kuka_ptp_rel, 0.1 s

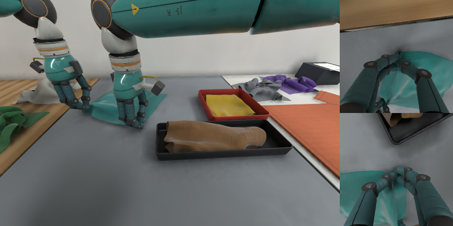R joints 81 10 -71 66 -108 85 92, 451 90 18, -1 0 -100, -93 36 1, 0, tips 0 -8 147, 12 7 147, -12 6 147. L joints 80 59 -86 83 -89 70 35, 515 275 32, 0 0 -100, 99 -11 0, 0, tips 0 7 146, 12 -4 147, -12 -5 147. Torso joints 481. Base. Head 0 38. Camera 194 0 248, 79 0 -62, 0 -100 0

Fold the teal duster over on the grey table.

R: SET_middle({middle_x 0.0, middle_y -1.6, middle_z -0.2})
L: GRIP(0.3)
